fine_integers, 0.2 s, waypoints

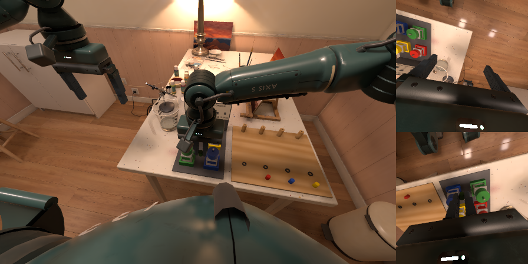R 359 45 127, 1 -1 -100, 2 100 -1, 13. L 390 314 270, 0 0 -100, 0 100 0, 110. Base. Camera 107 13 492, 66 11 -74, 16 -99 0
35891,4504,12698,241,31322,-115,1331,38962,31398,27037,13,-31410,-5,11000,0,0,0

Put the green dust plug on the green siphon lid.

38073,8624,13100,235,31303,-34,960,38970,31398,27036,15,-31411,10,11000,0,-14,0
